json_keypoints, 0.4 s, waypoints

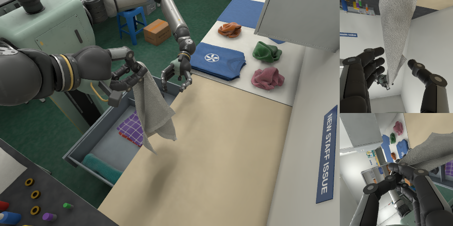R 590 -113 1316, 20 85 -50, -19 -46 -87, 0, tips 0 3 139, 23 -6 141, 0 19 150, -23 -4 141. L 575 84 1063, 21 -97 -11, 98 21 0, 48, tips 0 33 145, 23 -33 147, 0 -32 147, -23 -32 147. Base. Camera 832 -359 1592, -32 49 -81, 87 49 -4
{"right": {"points": [566.1, -214.8, 1375.3, 591.7, -108.7, 1324.5, 587.9, -117.9, 1307.2], "thumb": [0.0, 3.2, 139.5], "index": [23.0, -5.6, 140.8], "middle": [0.0, 18.6, 149.7], "ring": [-23.0, -3.8, 141.1]}, "left": {"points": [550.1, 200.3, 1076.6, 608.2, 90.9, 1062.8, 541.9, 76.7, 1063.0], "thumb": [0.0, 33.2, 144.5], "index": [23.0, -32.8, 146.7], "middle": [0.0, -32.3, 146.9], "ring": [-23.0, -32.4, 147.0]}, "base": [0.0, 0.0, 0.000]}

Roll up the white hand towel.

{"right": {"points": [578.6, -215.9, 1372.4, 589.0, -107.3, 1321.4, 586.5, -117.0, 1304.1], "thumb": [0.0, 14.0, 132.0], "index": [23.0, -5.9, 140.7], "middle": [0.0, -4.9, 140.7], "ring": [-23.0, -4.3, 140.7]}, "left": {"points": [552.9, 202.4, 1081.0, 610.6, 92.3, 1067.8, 542.2, 78.6, 1068.1], "thumb": [0.0, 34.4, 144.4], "index": [23.0, -33.3, 147.1], "middle": [0.0, -32.7, 147.2], "ring": [-23.0, -32.8, 147.3]}, "base": [0.1, 0.0, 0.000]}
